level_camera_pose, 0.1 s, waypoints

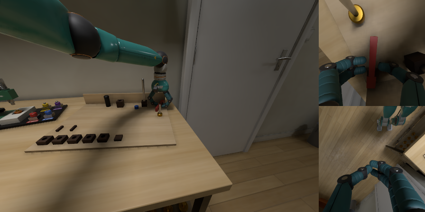R 352 -68 -76, 0 100 0, -80 -1 60, 0, tips 0 -7 145, 12 3 146, -12 3 146. L 3 257 521, 0 100 -1, -95 0 32, 23, tips 0 21 129, 12 -19 131, -12 -19 131. Base. Head 37 26. Camera 268, 0 44 90, 100 0 0
R588483231500600500420499560000t500500500i500500500m500500500 L501564380500600499405500532023t500500500i500500500m500500500 B500500500 E500500

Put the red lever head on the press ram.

R588483231500600500420500560001t500501500i500499499m500499499 L501564380499600499405500532015t500496501i500504500m500504500 E498498
